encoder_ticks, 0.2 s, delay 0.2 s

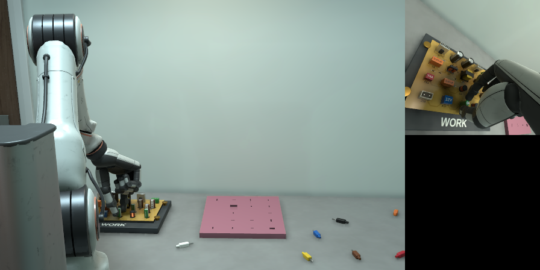R joints -18 29 103 -62 46 59, 666 93 59, -15 -19 -97, 93 -36 -7, 2, tips 30 47 177, 30 83 177, 8 57 91, -14 53 83, -30 54 77. Torso joints 487. Base. Camera -658 -344 593, 96 14 -23, 13 -99 -3
1840,2374,3216,1346,2571,2724,2,30,47,177,30,83,177,8,57,91,-14,53,83,-30,54,77,487,0,0,2048

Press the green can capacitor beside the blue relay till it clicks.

1841,2360,3224,1354,2568,2720,2,30,47,177,30,84,178,8,57,91,-14,54,83,-30,54,77,488,0,0,2048
